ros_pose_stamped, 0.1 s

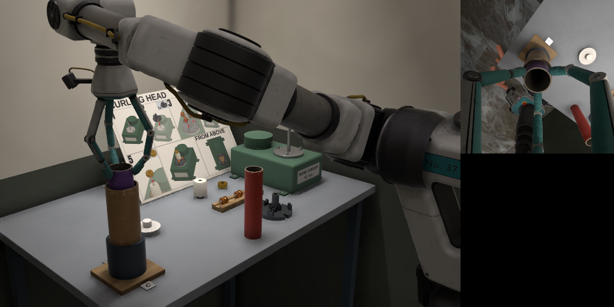R 371 -534 234, 0 0 -100, -97 -23 0, 43, tips 0 -27 198, 24 15 199, -24 15 199. Base. Camera 858 266 575, -66 -68 -32, -71 70 0
pose: {position: {x: 0.3712, y: -0.5340, z: 0.2343}, orientation: {x: -0.783, y: 0.622, z: -0.003, w: 0.000}}
gripper: {position: 0.0429}
thumb: {thumb_x: 0.0000, thumb_y: -0.0273, thumb_z: 0.1982}
index: {index_x: 0.0241, index_y: 0.0146, index_z: 0.1986}
middle: {middle_x: -0.0238, middle_y: 0.0150, middle_z: 0.1991}
base: {forward: 0.0000, left: 0.0000, turn_left: 0.000}

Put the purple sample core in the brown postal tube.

pose: {position: {x: 0.3710, y: -0.5338, z: 0.2148}, orientation: {x: -0.783, y: 0.622, z: -0.003, w: -0.001}}
gripper: {position: 0.0281}
thumb: {thumb_x: 0.0000, thumb_y: -0.0161, thumb_z: 0.1955}
index: {index_x: 0.0063, index_y: 0.0058, index_z: 0.1936}
middle: {middle_x: -0.0050, middle_y: 0.0062, middle_z: 0.1940}
base: {forward: 0.0001, left: -0.0001, turn_left: 0.000}
